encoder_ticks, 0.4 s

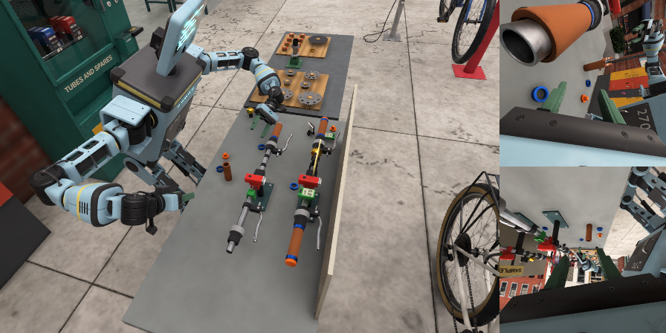R joints 101 105 -71 107 -33 79 82, 357 -432 229, 17 78 -60, -97 1 -25, 52. L joints 102 52 -91 103 -35 49 -27, 455 91 107, -19 -90 -40, -61 -22 76, 59. Torso joints 388. Base. Camera 804 -928 987, -26 65 -72, 95 31 -6
3194,3242,1244,3267,1673,2942,2976,52,3210,2640,1016,3218,1648,2605,1736,59,388,0,0,2048

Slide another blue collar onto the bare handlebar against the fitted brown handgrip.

3194,3242,1244,3267,1673,2942,2976,52,3458,2495,763,3417,1243,2383,2066,59,388,0,0,2048
